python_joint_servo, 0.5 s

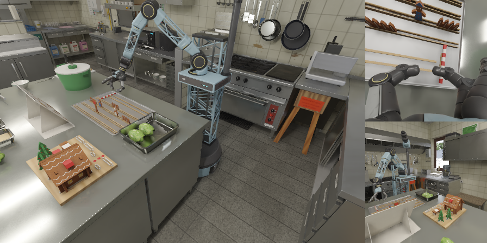R joints 49 42 -12 111 84 31 -52, 527 -547 83, 53 -8 -84, 10 -98 16, 27, tips 0 -27 158, 30 124 157, 0 24 160, -30 125 157. Torso joints 569. Base. Camera 1345 827 794, -66 -49 -57, -62 79 3
arm.servo_j([0.860, 0.731, -0.203, 1.940, 1.473, 0.542, -0.902])
arm.gripper.move(0.027)
arm.move_thumb(0.000, -0.027, 0.158)
arm.move_index(0.030, 0.124, 0.157)
arm.move_middle(0.000, 0.024, 0.160)
arm.move_ring(-0.030, 0.125, 0.157)
torso.move(0.569)
base.move(0.000, 0.000, 0.000)

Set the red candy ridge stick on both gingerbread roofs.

arm.servo_j([0.954, 0.834, -0.190, 1.841, 1.579, 0.571, -0.900])
arm.gripper.move(0.028)
arm.move_thumb(0.000, -0.027, 0.157)
arm.move_index(0.030, 0.125, 0.156)
arm.move_ring(-0.030, 0.124, 0.157)
